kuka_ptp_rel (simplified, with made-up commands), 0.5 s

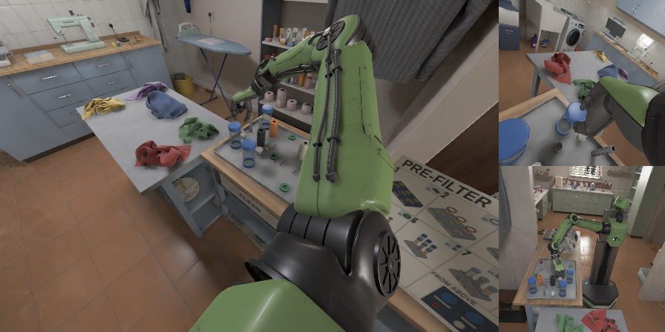R joints -42 122 67 44 110, 541 -503 170, 1 10 -100, 93 37 5, 15, tips 14 26 124, 15 68 125, 6 43 74, -10 40 66. Torso joints 632. Base. Head -49 48. Camera 101 -58 565, 44 -50 -75, -75 -66 0

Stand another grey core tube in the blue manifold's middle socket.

PTP_REL {A1 -6.16, A2 -1.99, A3 -14.79, A4 2.50, A5 3.77}
GRIP(14.5)
